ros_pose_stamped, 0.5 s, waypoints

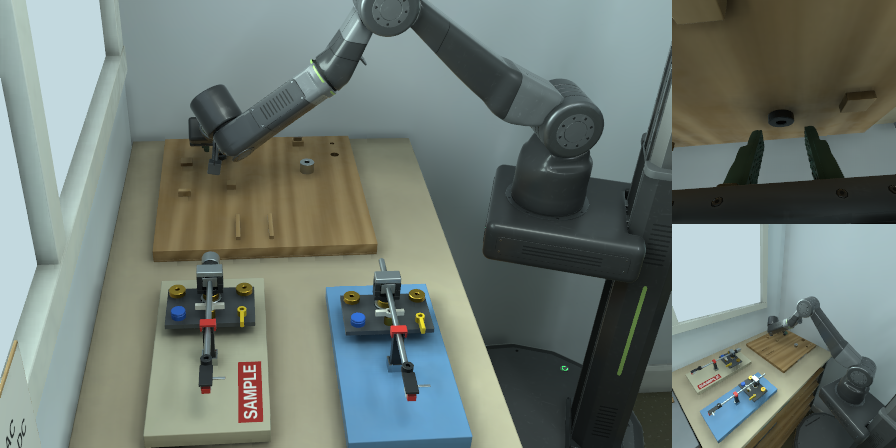R 736 68 54, 25 -66 -71, 94 35 0, 40. Base. Camera 162 1512 888, 18 -81 -55, -97 -24 4
pose: {position: {x: 0.7360, y: 0.0677, z: 0.0543}, orientation: {x: 0.526, y: 0.759, z: -0.218, w: 0.316}}
gripper: {position: 0.0400}
base: {forward: 0.0000, left: 0.0000, turn_left: 0.000}

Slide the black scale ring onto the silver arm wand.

pose: {position: {x: 0.7346, y: 0.0666, z: 0.0414}, orientation: {x: 0.525, y: 0.760, z: -0.218, w: 0.315}}
base: {forward: -0.0001, left: 0.0000, turn_left: 0.000}
